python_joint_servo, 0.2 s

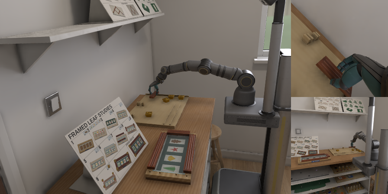R joints -3 66 -34 46 48 40 -26, 708 -96 53, -1 -1 -100, 100 -8 -1, 28, tips 13 18 104, 17 59 105, 3 59 105. Torso joints 558. Base. Camera 175 1564 702, 32 -88 -36, -95 -32 -7
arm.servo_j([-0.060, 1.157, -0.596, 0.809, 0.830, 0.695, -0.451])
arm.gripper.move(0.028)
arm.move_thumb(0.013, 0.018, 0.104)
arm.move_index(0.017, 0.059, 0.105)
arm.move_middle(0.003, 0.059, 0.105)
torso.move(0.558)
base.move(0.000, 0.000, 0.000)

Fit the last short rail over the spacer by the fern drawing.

arm.servo_j([-0.083, 1.103, -0.564, 0.897, 0.844, 0.664, -0.519])
arm.gripper.move(0.013)
arm.move_thumb(0.016, 0.045, 0.095)
arm.move_index(0.017, 0.040, 0.099)
arm.move_middle(0.003, 0.050, 0.102)
